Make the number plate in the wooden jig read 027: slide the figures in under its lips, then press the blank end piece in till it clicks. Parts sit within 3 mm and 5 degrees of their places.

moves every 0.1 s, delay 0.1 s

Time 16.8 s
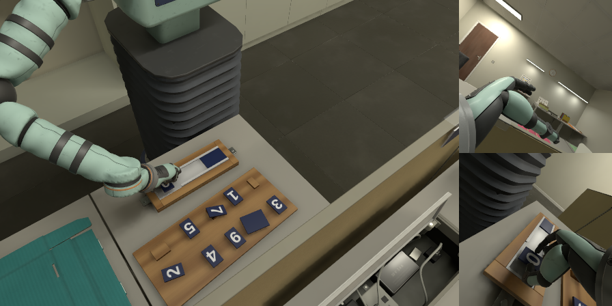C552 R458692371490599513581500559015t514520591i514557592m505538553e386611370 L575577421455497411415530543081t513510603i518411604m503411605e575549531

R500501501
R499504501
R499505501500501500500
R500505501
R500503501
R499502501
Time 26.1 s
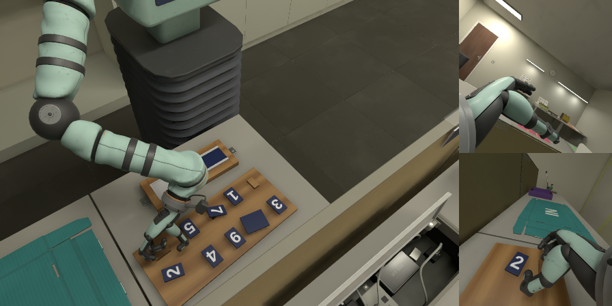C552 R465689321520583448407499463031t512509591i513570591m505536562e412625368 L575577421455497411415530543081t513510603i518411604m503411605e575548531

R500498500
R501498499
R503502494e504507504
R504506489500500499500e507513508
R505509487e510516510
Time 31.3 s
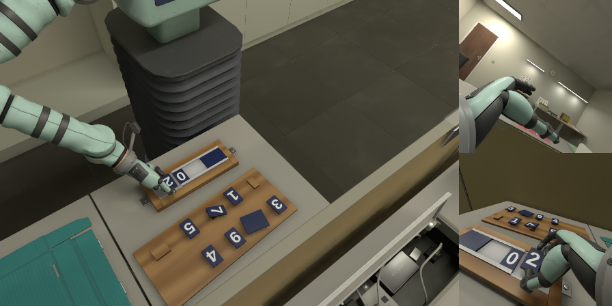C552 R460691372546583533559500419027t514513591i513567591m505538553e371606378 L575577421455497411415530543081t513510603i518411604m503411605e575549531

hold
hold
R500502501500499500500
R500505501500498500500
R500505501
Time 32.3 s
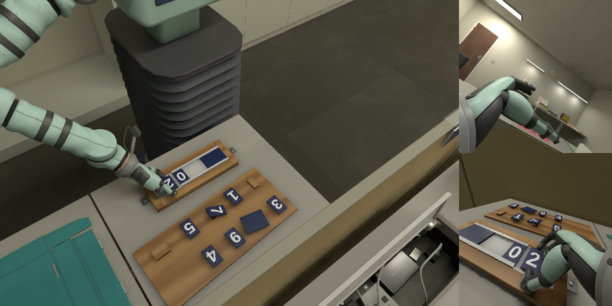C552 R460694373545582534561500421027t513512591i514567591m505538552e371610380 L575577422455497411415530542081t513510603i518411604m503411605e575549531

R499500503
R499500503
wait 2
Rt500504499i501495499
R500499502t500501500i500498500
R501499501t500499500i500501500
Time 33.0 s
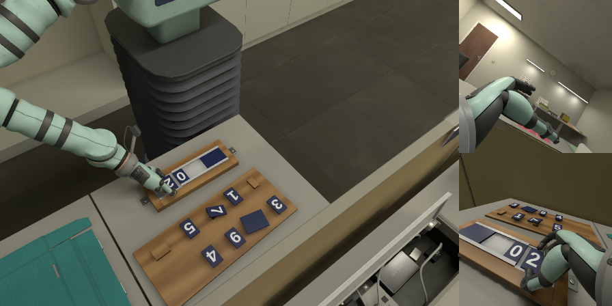C552 R459695374545582535561500421027t513513591i513567592m505538552e371610380 L575577421455497411415530542081t513510603i518411604m503411605e575549531

R501499500t499498500
R500498500t499497500i500502500
R499497500
R495494501t500499500
R489493502t501499500m500499504
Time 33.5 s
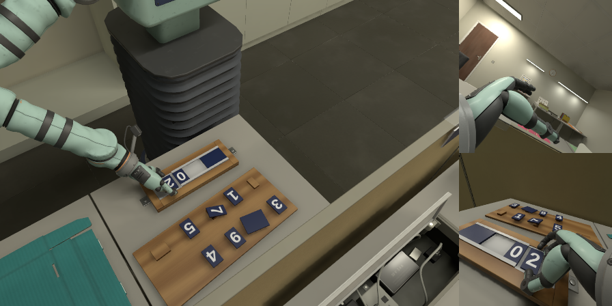C552 R460694374545582535561500421030t512510591i513569592m505538552e371609379 L575577421455497411415530542081t513510603i518411604m503411605e575549531

R480496503m500500505
R475501504t500499500i499500500m500500505
R482504503m500500505
R495505503m500500505
R508503507m500500504
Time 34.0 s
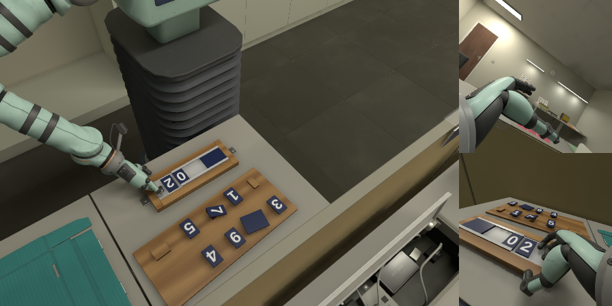C552 R450694375545582535561500421031t513509591i513569592m505537558e364608386 L575577422455497411415530543081t513510603i518411604m503411605e575549531

R516500512m500500502
R517498513
R515498512
R510498509
R505498505
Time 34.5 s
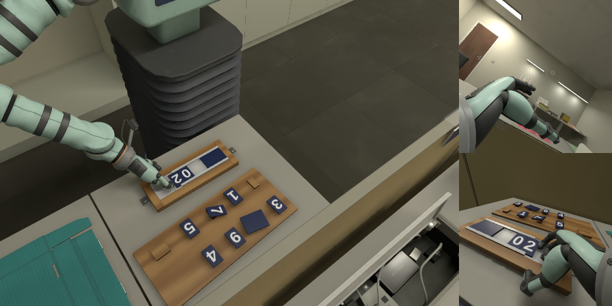C552 R458695380545582534561500420031t513509591i513569592m505537562e369610382 L575577421455497411415530542081t513510603i518411604m503411605e575548531

R502499502
hold
hold
hold
R500489497500499500500
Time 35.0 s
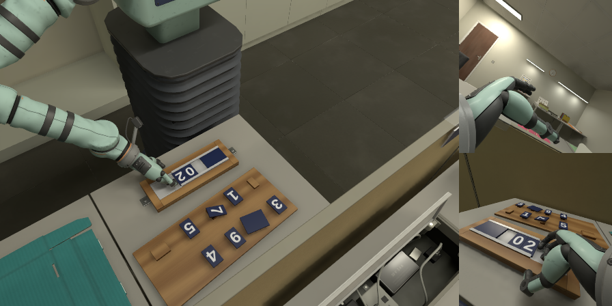C552 R459695381545582535561500421031t513509591i513569592m505537562e370611381 L575577421455497411415530542081t513510603i518411604m503411605e575549531

R502480493500496501500
R508481489501490502500
R513486485501484503500
R515491483501482504500
R516493483502482505500
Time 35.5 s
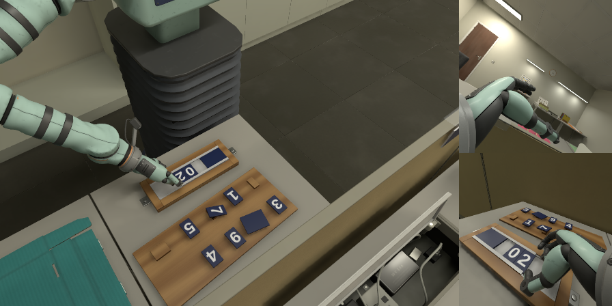C552 R463688376535583543574503433031t513509591i513569592m505537562e376602373 L575577421455497411415530542081t513510603i518411604m503411605e575548531

R517494483501482505500
R518495483500481505500e533491482
R518495483500481505500
R517496483500482505500
R518496483499482504500e526508492
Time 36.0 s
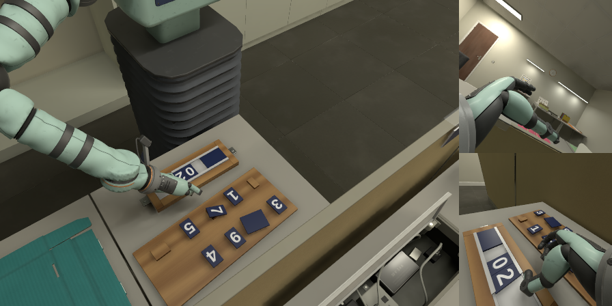C552 R472686366510585552592512463031t513509591i513569592m505537562e394595362 L575577421455497411415530542081t513510603i518411604m503411605e575549531

R518496484499482504500e526512494
R518496484499482505500e527513496
R518496485498482505500e532511496
R517497485498482504500e534512498
R518497485498482504500e536514500
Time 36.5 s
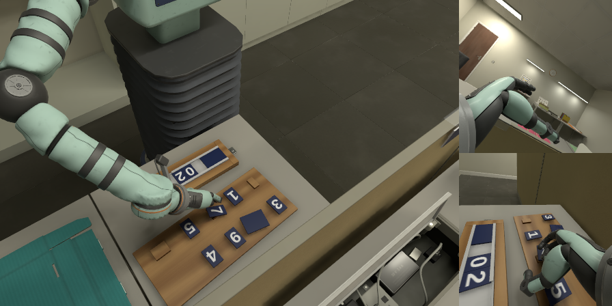C552 R482685357485585550598520496031t513509591i513569592m505537562e409601359 L575577421455497411415530542081t513510603i518411604m503411605e575549531

R517498485497482504500e539516502
R517500485497482504500e542515505
R515501486497483503500e543514508
R513502488497485503500e541514510
R511503490497490502500e537513512
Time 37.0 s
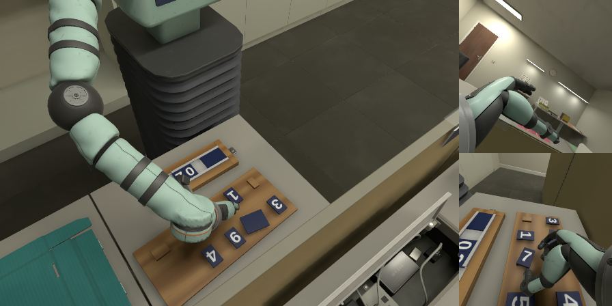C552 R490685348464585538592527527031t513509591i513569592m505537562e430609361 L575577421455497411415530542081t513510603i518411604m503411605e575549531

R509503492498494501500e531511512
R504501496e520506508
R500500499499499500500
R499498500
hold
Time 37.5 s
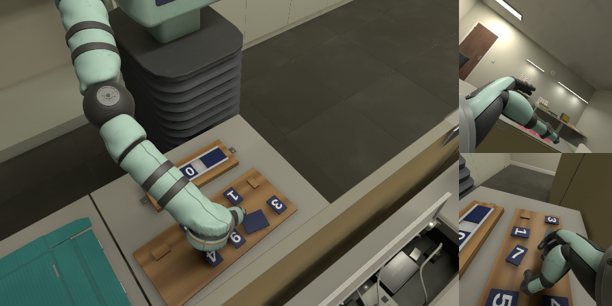C552 R493687344460586533589529534031t513509591i513569592m505537562e443613365 L575577421455497411415530542081t513510603i518411604m503411605e575549531

hold
Re501507503
Re500513506
Re501514507
Re502513508
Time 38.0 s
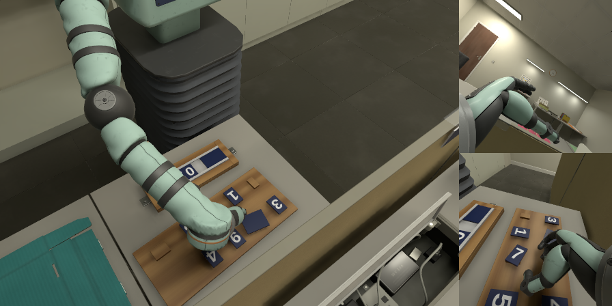C552 R494687344460586533590529534031t513509591i513569592m505537562e442616366 L575577421455497411415530542081t513510603i518411604m503411605e575549531

Re504513508
Re505512509
Re507511509
Re508510509
Re509509509
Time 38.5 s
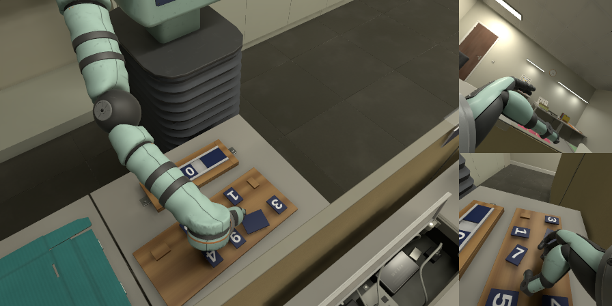C552 R493687344460586533590529534031t513509591i513569592m505537562e443623370 L575577421455497411415530542081t513510603i518411604m503411605e575549531

Re510508510
Re511506509
hold
hold
R499498502
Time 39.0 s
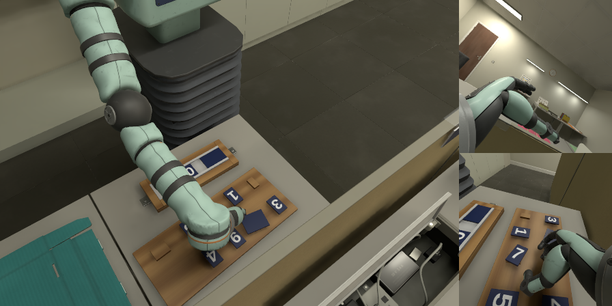C552 R493687344460586533590529534031t513509591i513569592m505537562e447627375 L575577422455497411415530542081t513510603i518411604m503411605e575549531

R498502508
R497505514499499499500e491519511
R496508518498499498500e488522514
R496510518e488519513
R496509511499500499500e495510508
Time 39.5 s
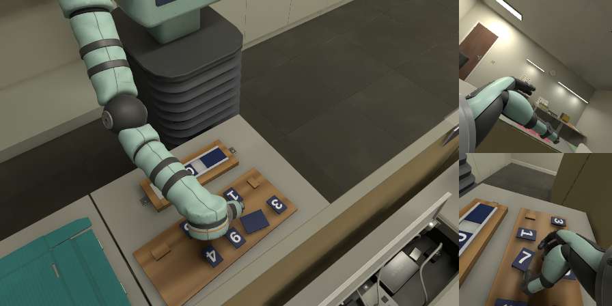C552 R493690350461587531590528534031t513509591i513569592m505537562e442634379 L575577421455497411415530543081t513510603i518411604m503411605e575549531

R496509504e500503503
R498506500e503498499
R499503500
R499500500
hold
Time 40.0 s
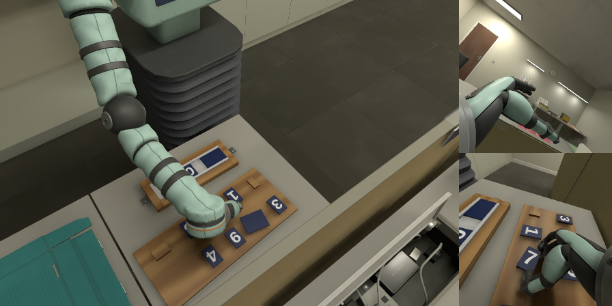C552 R492694352461587530590528534031t513509591i513569592m505537562e441637381 L575577421455497411415530543081t513510603i518411604m503411605e575549531

hold
Rt500502500i500498500
Rt501505500i501495500
hold
Rt501505500i501495500
Rt500502499i500498499
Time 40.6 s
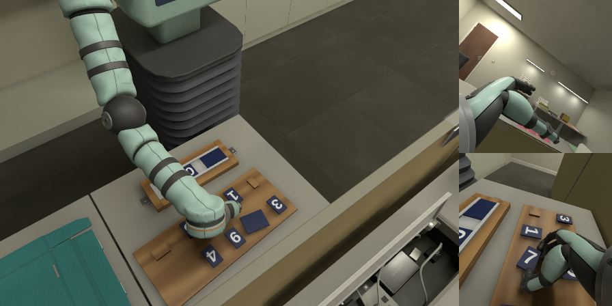C552 R492694352461587530590528534027t513512591i513566592m505537562e441637381 L575577421455497411415530542081t513510603i518411604m503411605e575549531

Rt500504499i500496499m500500499
R499498501t500506499i501494498m500500497
R499492501
R498486501500501500500m500500497
R494483502501506499500m500500497
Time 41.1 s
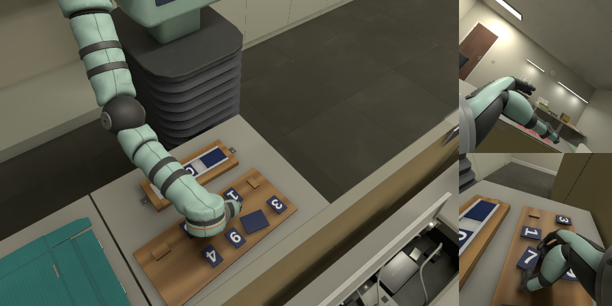C552 R492692352462587530590528534027t513512591i514567592m505537559e441637381 L575577421455497411415530543081t513510603i518411604m503411605e575549531

R490482505502512498500
R486488507503516497500
R483495508503517496500m500500498
R482498509503517496500
R482499510503518497500
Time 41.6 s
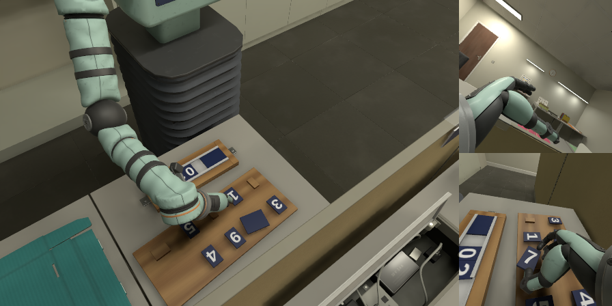C552 R486687355475588541597522511027t513512591i514567592m505537556e428644386 L575577422455497411415530543081t513510603i518411604m503411605e575549531

R482499509502518497500m500500498
R483499509501517496500
R483499510501517496500e479514526
R483499510502517496500m500501499e481513528
R483499510501517496500e481511529
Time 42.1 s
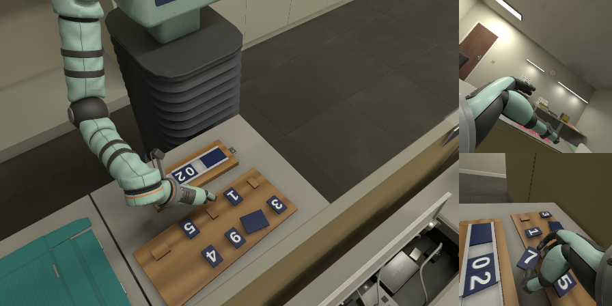C552 R477687361497587549596516478027t513512591i514567592m505537554e413652398 L575577421455497411415530543081t513510603i518411604m503411605e575549531

R483499510501517496500e482510531
R482500510501517496500
R483500510500517496500
R483499510499517496500
R483499511499517496500
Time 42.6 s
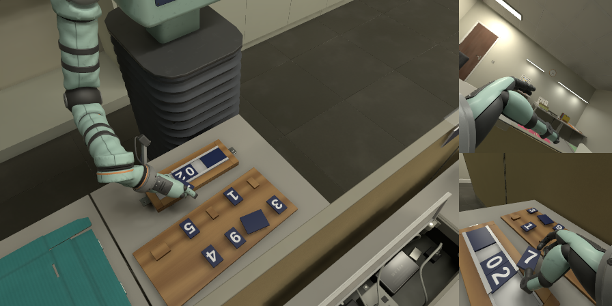C552 R469687366520586546585509447027t513512591i514567592m505538553e403658416 L575577421455497411415530543081t513510603i518411604m503411605e575549531

R483500511499517496500e489502537
R483501510499517496500e485499534
R485503509499515496500e485496530
R488506508499513496500e486495526
R490508507499509498500e486494518
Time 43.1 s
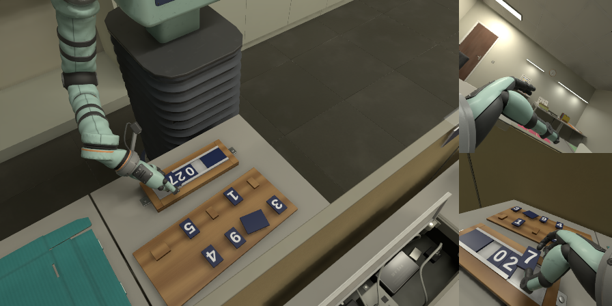C552 R461688371539585535564502424027t513512591i514567592m505538553e395658435 L575577422455497411415530543081t513510603i518411604m503411605e575549531

R492509506499505499500e486495509
R495506503e491497503
hold
hold
hold
R500501500
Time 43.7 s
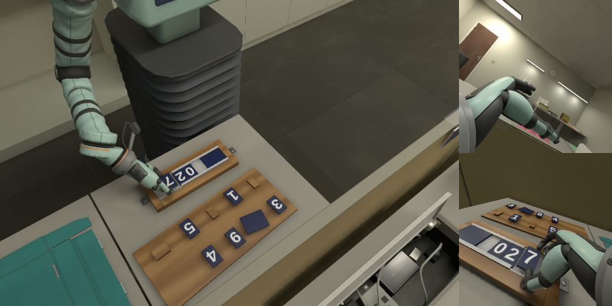C552 R458692372543585531559500419027t513512591i514567592m505538553e390656441 L575577421455497411415530542081t513510603i518411604m503411605e575549531

R500503500
R500504500
R500504500
R499503501
R499502501
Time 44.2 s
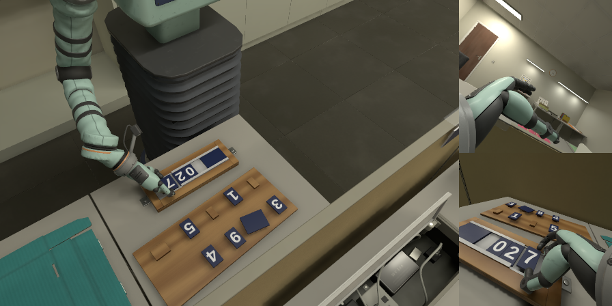C552 R459694372543585531559500419027t513512591i514567592m505538553e391656440 L575577421455497411415530542081t513510603i518411604m503411605e575549531

R499501502
R499500503
R498500503
R499500503
hold
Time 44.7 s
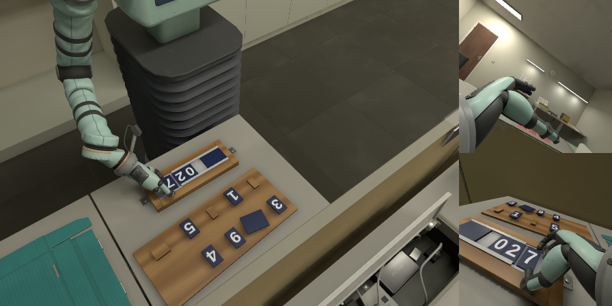C552 R458695373543585531559500419027t513512591i514567591m505538553e391656441 L575577422455497411415530542081t513510603i518411604m503411605e575549531

R499499502
hold
hold
R499499501t501504499i500495499
R500499500t500501500i500498500
Rt500499500i500501500
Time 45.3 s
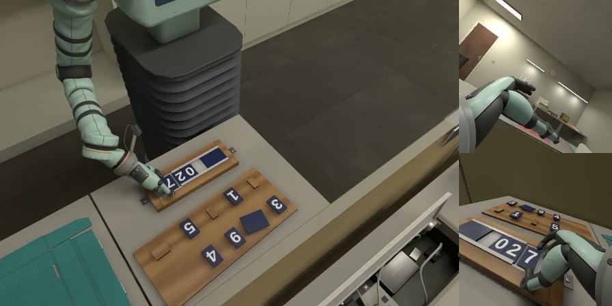C552 R458695373543585531559500419027t513513591i514567592m505538553e390656441 L575577421455497411415530542081t513510603i518411604m503411605e575549531

R500498500t499499500i500502500
R500498499t499498500i500503500
R499497499t500497500i500502500m500499503
R495494501m500500505
R490492503i499500500m500500505
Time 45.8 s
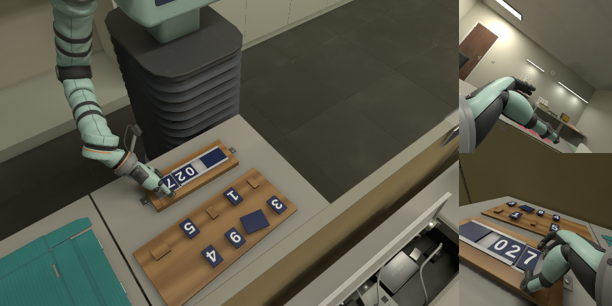C552 R458694373543585531559500419030t513510591i514570592m505537555e390656441 L575577421455497411415530543081t513510603i518411604m503411605e575549531

R483496506m500500505
R479501509m500499504
R485504507m500499503
R496505504
R507503507m500500501
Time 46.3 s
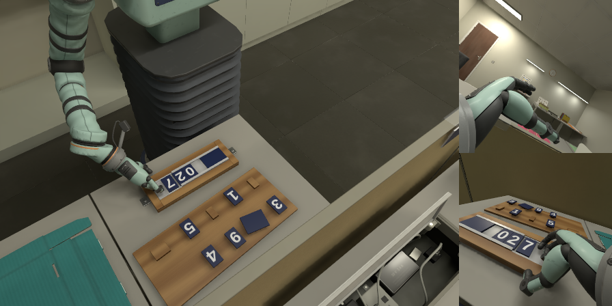C552 R451694376543585531559500419031t513509591i513570592m505536561e385653445 L575577422455497411415530542081t513510603i518411604m503411605e575549531

R515500511
R517499513e502500504
R516498513e501500503
R510498509
R505499504
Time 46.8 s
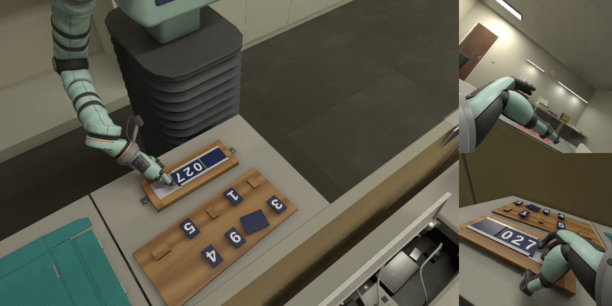C552 R459695381543585531559500419031t513509591i513570592m505537562e387654448 L575577422455497411415530542081t513510603i518411604m503411605e575549531

hold
hold
hold
hold
R502488497500500500500
R507478491500501500500
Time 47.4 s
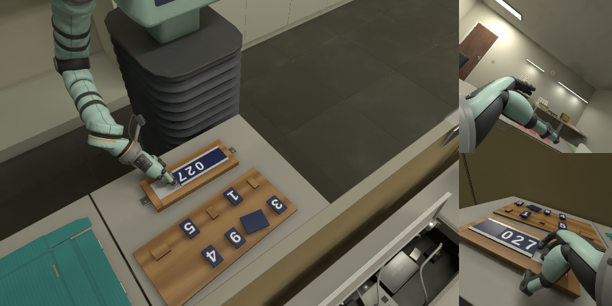C552 R459695382543585531559500419031t513509591i513570591m505537562e388654448 L575577421455497411415530542081t513510603i518411604m503411605e575549531

R520480481501503500500
R533486473501504499500e520510467
R539490469500505499500e524509462
R541493468500505499500
R541494469501505498500e531506464
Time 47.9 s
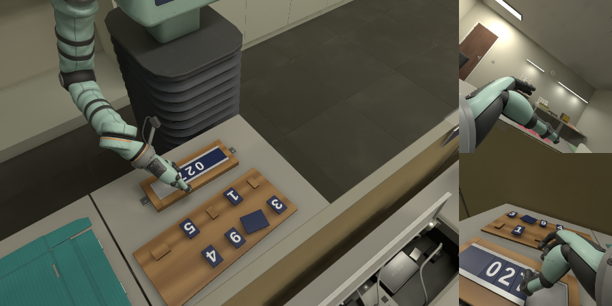C552 R473687370545584530554500416031t513509591i513570592m505537562e395658434 L575577422455497411415530542081t513510603i518411604m503411605e575548531

R541494469500505498500e529502463
R540495469500506499500e533500467
R540496470500506499500e533496467
R538499472500505499500e528493468
R533502474500504499500e527493474
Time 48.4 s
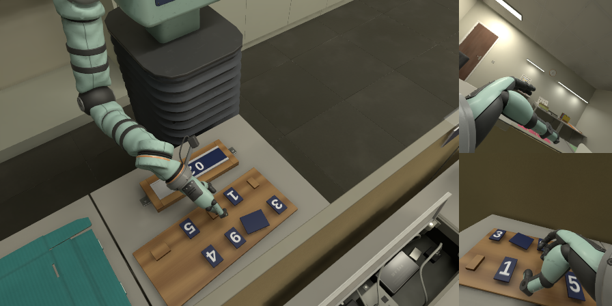C552 R496685353550582527546501411031t513509591i513570592m505537562e413659414 L575577422455497411415530542081t513510603i518411604m503411605e575548531

R524504480499503499500
R516504487499502500500
R508502494
hold
hold
